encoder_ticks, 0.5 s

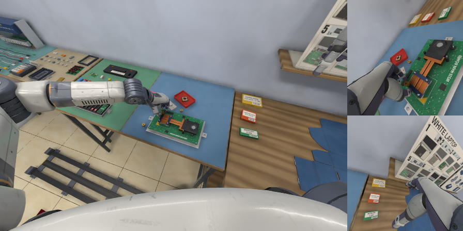R joints 139 82 -102 120 -105 114 -103, 410 -450 367, 0 0 -100, 62 -79 0, 96, tips 15 -12 123, 21 106 124, 4 106 125, -13 107 122, -28 104 102. L joints 87 34 -104 107 62 -43 34, 513 15 59, 0 1 -100, -61 79 1, 11, tips 15 -28 125, 15 -65 126, 6 -43 74, -10 -40 66, -21 -39 59. Torso joints 680. Base. Head -5 54. Camera 123 -6 562, 59 -5 -81, -9 -100 0
3625,2979,886,3414,849,3350,878,96,15,-12,123,21,106,124,4,106,125,-13,107,122,-28,104,102,3033,2432,860,3271,2755,1560,2429,11,15,-28,125,15,-65,126,6,-43,74,-10,-40,66,-21,-39,59,680,0,0,2048,1990,2661

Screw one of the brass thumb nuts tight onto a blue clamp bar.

3623,2984,885,3416,845,3347,876,96,15,-12,123,21,106,124,4,106,125,-13,107,122,-28,104,102,2941,2290,948,3292,2498,1031,3179,11,15,-29,124,15,-65,126,7,-44,74,-10,-40,66,-21,-39,58,682,0,0,2048,1990,2661
